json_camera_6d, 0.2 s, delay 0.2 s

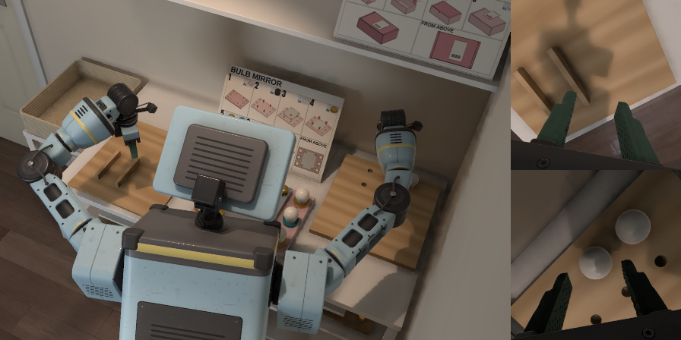R 457 -30 1894, 20 56 80, 55 61 -57, 55. L -388 -67 1811, -2 67 74, 35 70 -62, 43. Base. Camera 1470, 2 -68 -74
{"right": {"position": [0.457, -0.030, 1.894], "rotation": [0.812, -0.554, 0.181, 0.546, 0.614, -0.569], "gripper": 0.055}, "left": {"position": [-0.388, -0.067, 1.811], "rotation": [0.938, -0.242, 0.249, 0.347, 0.701, -0.623], "gripper": 0.043}, "base": [0.000, 0.000, 0.000]}

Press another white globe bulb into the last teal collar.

{"right": {"position": [0.460, -0.031, 1.900], "rotation": [0.809, -0.562, 0.174, 0.549, 0.614, -0.567], "gripper": 0.055}, "left": {"position": [-0.388, -0.067, 1.811], "rotation": [0.938, -0.242, 0.249, 0.347, 0.701, -0.623], "gripper": 0.043}, "base": [0.000, 0.000, 0.000]}
